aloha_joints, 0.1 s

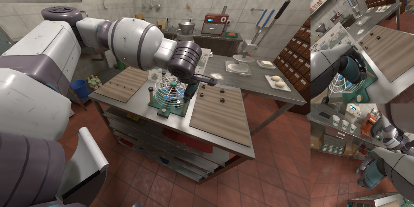R joints 167 53 -136 89 -46 115 32, 620 -439 284, 0 0 -100, -100 9 0, 36, tips 21 30 153, 30 86 155, 6 86 155. L joints 143 62 -110 136 58 -80 88, 616 223 143, -1 2 -100, -98 -19 0, 18, tips 22 -38 153, 32 -78 154, 5 -76 154. Torso joints 364. Base. Head 45 45. Camera 215 58 496, 50 50 -70, 71 -71 0
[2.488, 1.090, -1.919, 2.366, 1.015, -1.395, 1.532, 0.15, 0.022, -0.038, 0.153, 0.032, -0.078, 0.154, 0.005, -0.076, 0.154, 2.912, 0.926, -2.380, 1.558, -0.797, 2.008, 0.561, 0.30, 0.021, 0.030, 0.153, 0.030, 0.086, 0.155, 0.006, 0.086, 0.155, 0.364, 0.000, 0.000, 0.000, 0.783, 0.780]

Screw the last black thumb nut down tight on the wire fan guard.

[2.493, 1.192, -1.926, 2.341, 1.086, -1.127, 1.096, 0.03, 0.025, -0.072, 0.139, 0.030, -0.054, 0.145, 0.006, -0.065, 0.149, 2.911, 0.925, -2.380, 1.558, -0.797, 2.008, 0.561, 0.30, 0.021, 0.030, 0.153, 0.030, 0.086, 0.155, 0.006, 0.086, 0.155, 0.364, 0.000, 0.000, 0.000, 0.781, 0.780]
